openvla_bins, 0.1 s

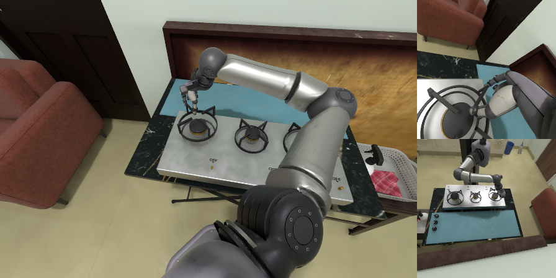R -65 -113 582, -6 73 68, -57 -58 58, 34, tips 14 7 105, 13 69 105, 5 38 52, -8 36 47. Base. Head -40 55. Camera 1293, 0 -57 -82

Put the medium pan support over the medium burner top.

128 128 128 128 128 128 58 128 128 128 128 128 128 128 128 128 128 128 128 128 128 128 128 128
